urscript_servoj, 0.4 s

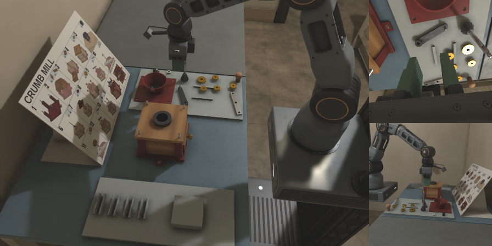R joints 19 24 98 0 58 -20, 499 -152 161, 0 0 -100, 1 -100 0, 30. Torso joints 520. Base. Camera 399 614 782, 7 -64 -77, -99 -12 2
servoj([0.3358, 0.4174, 1.7106, 0.0063, 1.0124, -0.3501])
rq_move(175)
set_torso([0.520])
set_base([0.000, 0.000, 0.0000])

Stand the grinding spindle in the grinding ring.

servoj([0.4962, 0.4816, 1.6035, 0.0004, 1.0536, -0.5067])
set_base([0.000, 0.000, 0.0002])
